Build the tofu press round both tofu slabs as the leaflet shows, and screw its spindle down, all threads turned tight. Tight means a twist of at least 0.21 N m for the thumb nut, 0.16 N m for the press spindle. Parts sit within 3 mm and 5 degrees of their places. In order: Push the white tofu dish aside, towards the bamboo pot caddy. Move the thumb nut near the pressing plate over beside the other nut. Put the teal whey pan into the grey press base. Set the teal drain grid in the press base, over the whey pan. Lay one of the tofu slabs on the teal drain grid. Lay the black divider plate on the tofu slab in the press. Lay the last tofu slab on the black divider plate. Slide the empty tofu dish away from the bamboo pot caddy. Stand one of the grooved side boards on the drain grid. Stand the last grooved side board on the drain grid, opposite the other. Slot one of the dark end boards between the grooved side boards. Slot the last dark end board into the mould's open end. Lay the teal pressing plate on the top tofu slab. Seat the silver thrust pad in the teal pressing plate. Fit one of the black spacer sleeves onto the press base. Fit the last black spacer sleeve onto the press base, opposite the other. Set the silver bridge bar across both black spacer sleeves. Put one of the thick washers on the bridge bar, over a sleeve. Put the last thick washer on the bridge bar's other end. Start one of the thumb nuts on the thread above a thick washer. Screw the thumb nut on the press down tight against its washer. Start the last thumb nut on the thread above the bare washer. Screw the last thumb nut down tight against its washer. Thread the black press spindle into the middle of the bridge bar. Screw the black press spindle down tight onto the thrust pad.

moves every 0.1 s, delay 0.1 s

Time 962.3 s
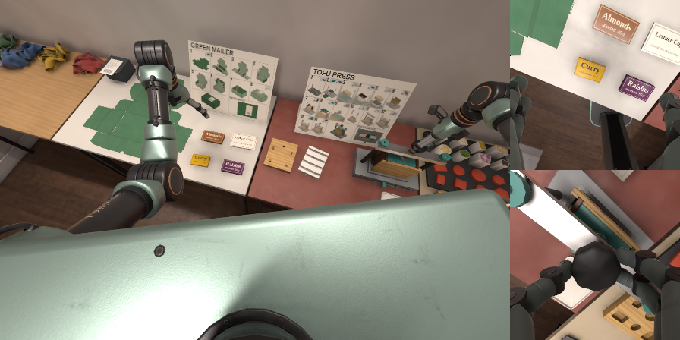C567 R650650339500600500596500528039t500471646i512527646m488527647e631579262 L438641364500600500599500511126t500575645i512426647m488426647e444605288

R499500499500557499500
R499500499500557499500
R500500499500557500500
R500500499501557500500
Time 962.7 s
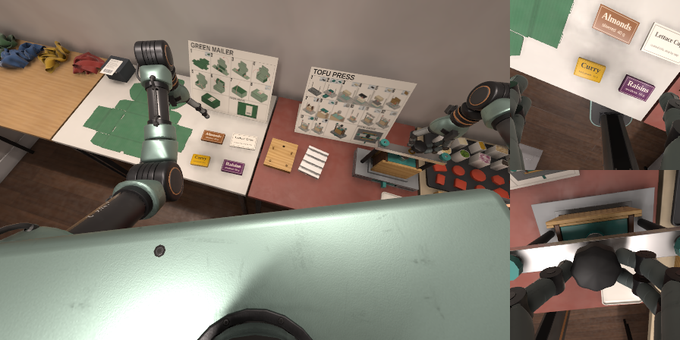C567 R650650339500600500584500446039t500471646i512527646m488527647e631579262 L438641364500600500599500511126t500575645i512426647m488426647e444605288

R500500499500558499500
R500500499500555500500
R500500499500544500500
R500500498500532500500
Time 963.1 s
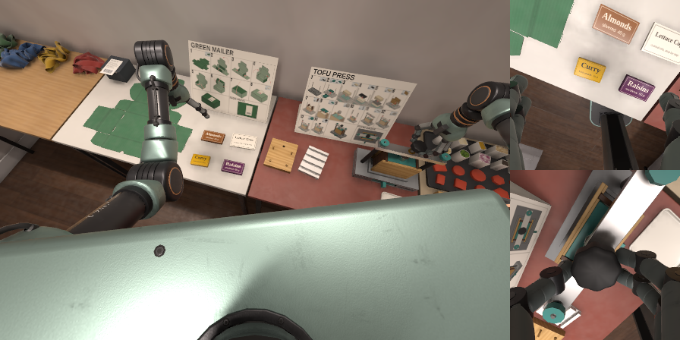C567 R650650339500600500522500402039t500471645i512527646m488527647e631579262 L438641364500600500599500511126t500575645i512426647m488426647e444605288

R500500498500517500500
hold
R500500498500501500500
hold
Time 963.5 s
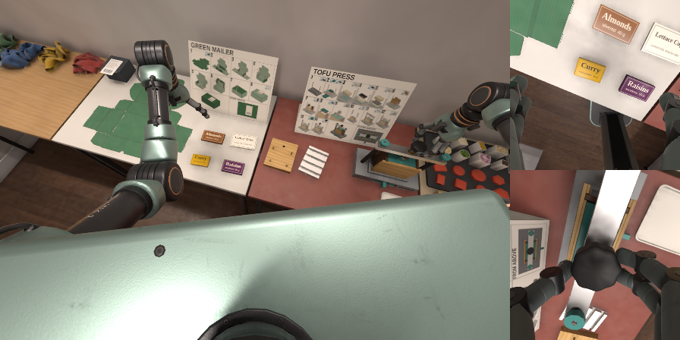C567 R651650339500600500506500400039t500471645i512527646m488527647e631579262 L438641364500600500599500511126t500575645i512426647m488426647e444605287

hold
R500499499500498499500t500513497i500490498m500490498
R500499499500497499500t500504499i500497499m500497499
R500499498500492500500t500499500i500501500m500501500
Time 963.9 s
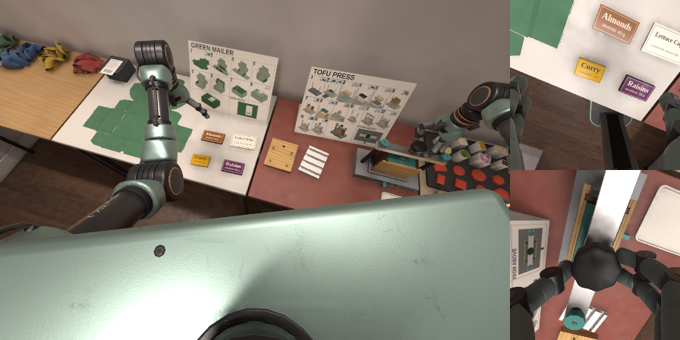C567 R651650339500600500507500400040t500471646i512528646m488528647e631579262 L438641364500600500599500511126t500575645i512426647m488426647e444605288

R500499498500486500500t500498500i500502500m500502500
R499499498500475500500t500497500i500503500m500503500
R499498498500463500500t500496500i500504500m500504500
R498498498500452500500t500495500i500504500m500505500
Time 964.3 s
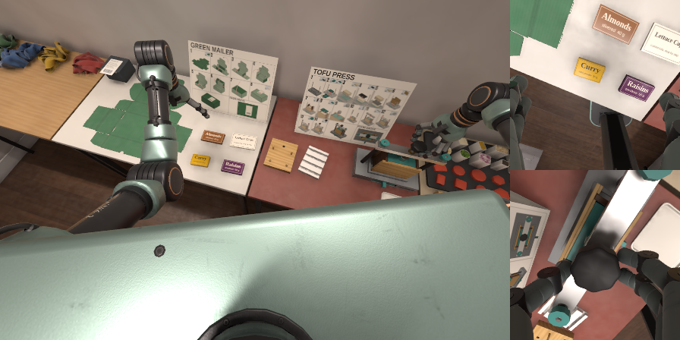C567 R650650339500600500542500409046t500468646i512531646m488531647e631579262 L438641363500600500599500511126t500575645i512426647m488426647e444605287

R498498498500445500500i500503500
R498498498500442500500t500498500
R499498498500442500500
R499499498500443500500
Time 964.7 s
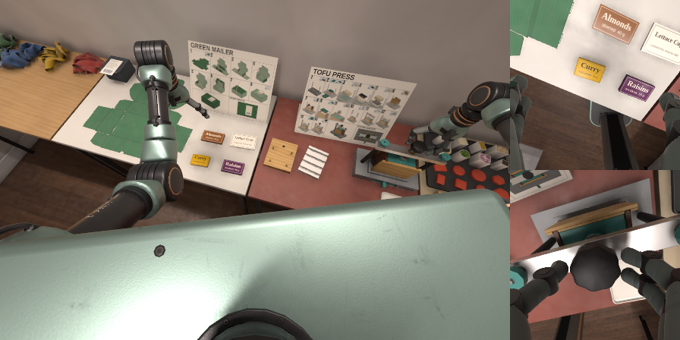C567 R650650339500600500596500472053t500464646i512534646m488535647e631579262 L438641363500600500599500511126t500575645i512426647m488426647e444605287

R499499498501443500500
R499498498501443500500
R499498497500443500500
R499498497500443500500i500501501
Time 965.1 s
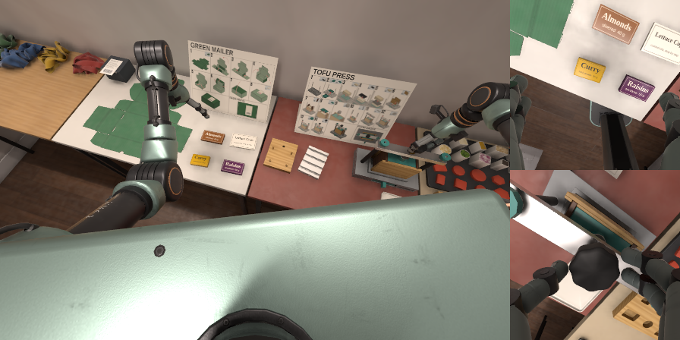C567 R650650338500600500584500554053t500464646i512534646m488535647e632578261 L438641363500600500599500511126t500575645i512426647m488426647e443605287

R499498498500442500500
R499498499500443500500i500501500
R499499498500442500500
R500499498500443500500
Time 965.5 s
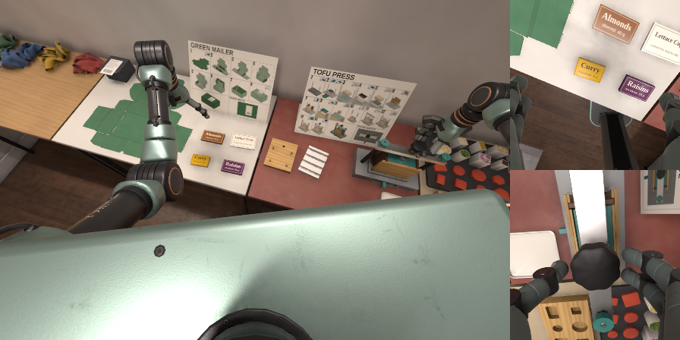C567 R650650338500600500512500599054t500464646i512535647m488535647e632578261 L438641363500600500599500511126t500575645i512426647m488426647e444605287

R500498498500443500500
R499498499500442500500
R499498499500443500500
R499499498500442500500
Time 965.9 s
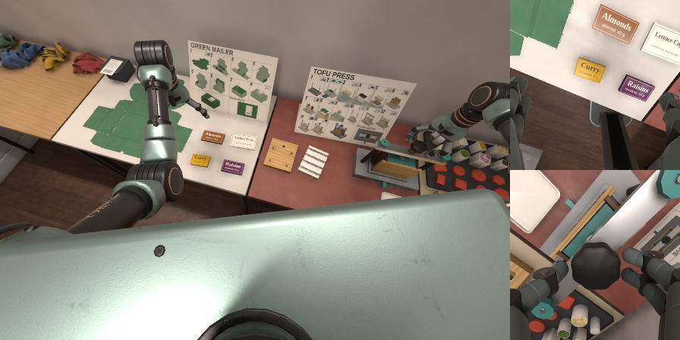C567 R650650339500600500433500574054t500464646i512535646m488535647e631579262 L438641363500600500599500511126t500575645i512426647m488426647e444605287

R499499498501442500500
R499498499501442500500
R500498499500441500500
R499498498500442500500
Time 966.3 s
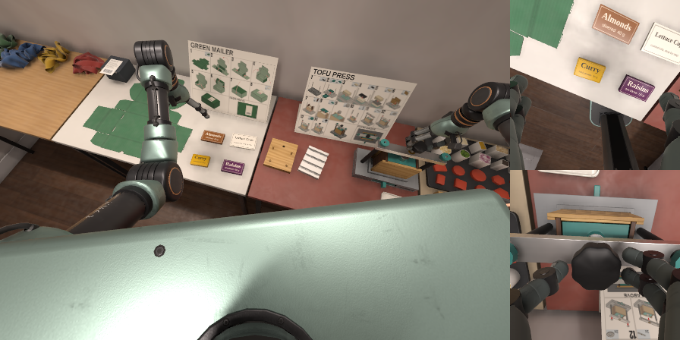C567 R651650339500600500400500495054t500464646i512535646m488535647e631579262 L438641363500600500599500511126t500575645i512426647m488426647e444605287

R498499498500443500500
R499499499500443499500
R499498499501444500500
R499498498500453500500
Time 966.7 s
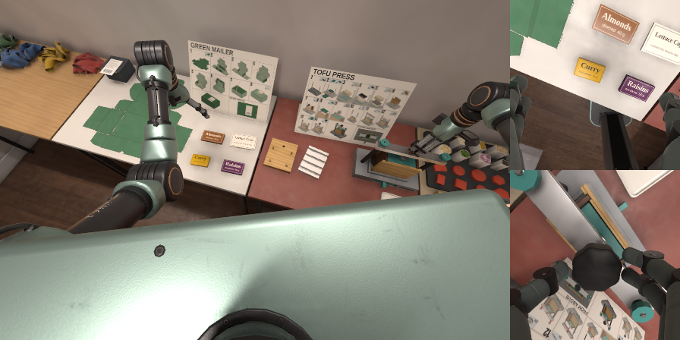C567 R651650339500600500438500422054t500464646i512535646m488535647e631579262 L438641363500600500599500511126t500575645i512426647m488426647e444605287

R499498498500468500500
R498499498500482500500
hold
hold
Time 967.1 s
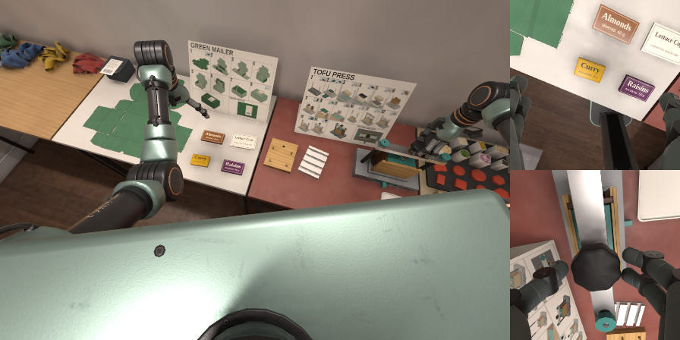C567 R650650339500600500465500406054t500464646i512535646m488535647e631579262 L438641363500600500599500511126t500575645i512426647m488426647e444605287

hold
R499498499501502500500t500505500i500495500m500495500
R499498499501504500500
R500498498500510500500t500505500m500495500
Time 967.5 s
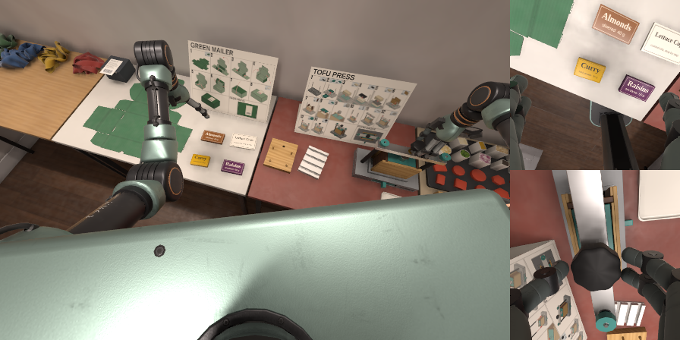C567 R650650339500600500462500408048t500467646i512532646m488532647e631579262 L438641363500600500599500511126t500575645i512426647m488426647e444605287

R500498498500517500500t500505500i500495500m500494500
R499498498500528500500t500505500i500495500m500494500
R499499498500538500500t500502500i500495500m500499500
R499499498500547500500t500504499i500498500m500496499
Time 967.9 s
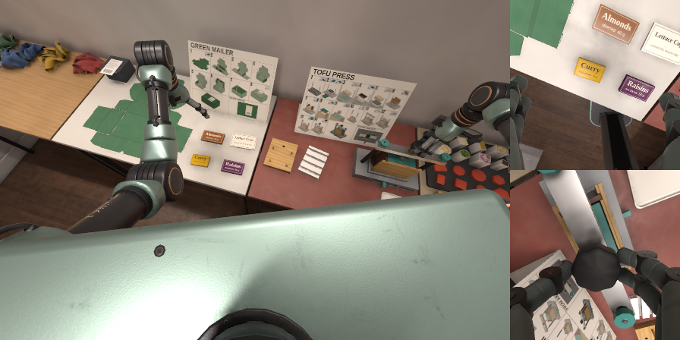C567 R651650339500600500429500430042t500470646i512529647m488529647e631579262 L438641363500600500599500511126t500575645i512426647m488426647e444605287

R499499499500553500500t500510497i500494498m500492497
R499499499500556500500t500517495i500489497m500487496
R499499499500558500500t500515495
R499498499500557499500t500516495i500488497m500487497
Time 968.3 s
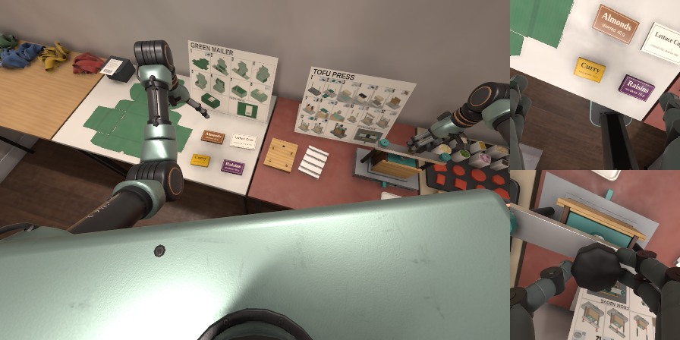C567 R651650339500600500400500505040t500472645i512528646m488529646e631579262 L438641364500600500599500511126t500575645i512426647m488426647e444605288

R499498499500558499500
R499498499500558500500
R499498499501559500500
R499498499500558500500
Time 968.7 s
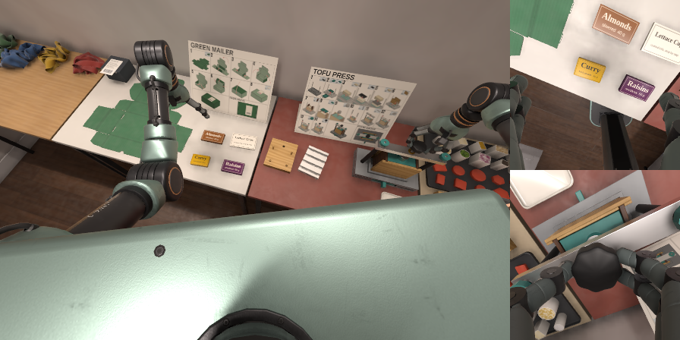C567 R650650338500600500439500579039t500472645i512528646m488528646e631579262 L438641364500600500599500511126t500575645i512426647m488426647e444605287

R499498499500558500500
R499498499500557499500
R500498499500557499500
R500498499500557500500
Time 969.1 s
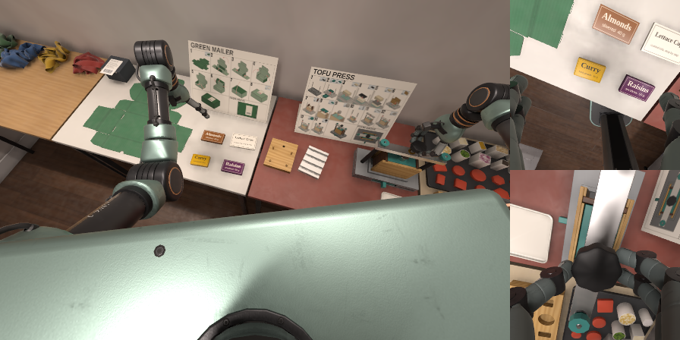C567 R650650338500600500520500598039t500472645i512528646m488528646e631579262 L438641364500600500599500511126t500575645i512426647m488426647e444605287

R500498499500557500500
R500499499500557499500
R500498499500557499500
R500498499500557500500
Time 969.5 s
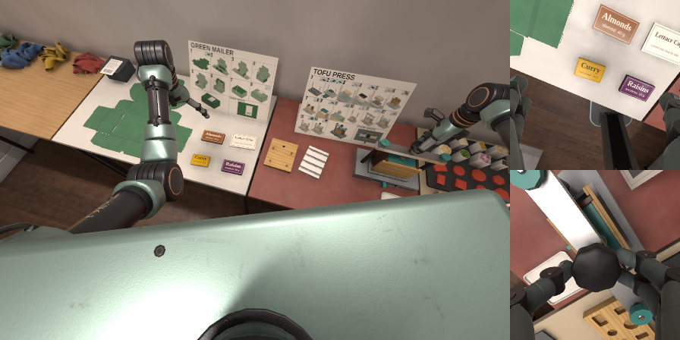C567 R650650339500600500587500549039t500472645i512528646m488528646e631579262 L438641363500600500599500511126t500575645i512426647m488426647e444605287

R500499499500558500500
R500498498500557500500
R500498498500558499500
R500499498500558499500
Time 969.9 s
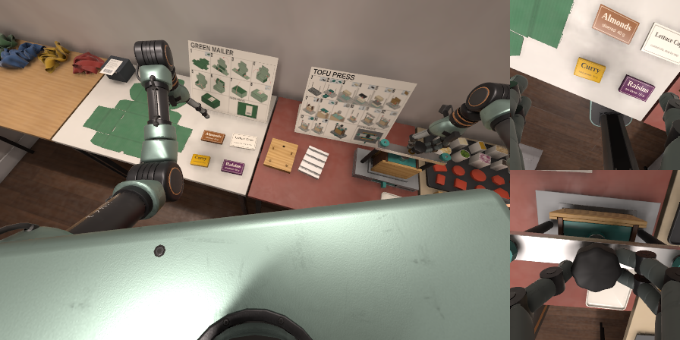C567 R650651339500600500594500465039t500472645i512528646m488528646e631580262 L438641363500600500599500511126t500575645i512426647m488426647e444605287

R500499498500558500500
R500498498500557500500
R500499498500555500500
R499499498500545500500
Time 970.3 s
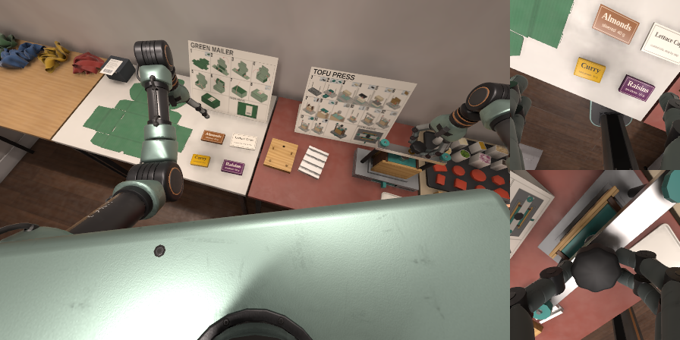C567 R650651339500600500535500406039t500472645i512528646m488528646e631580262 L438641363500600500599500511126t500575645i512426647m488426647e444605287

R499498498500532499500
R499498498500518499500
hold
hold
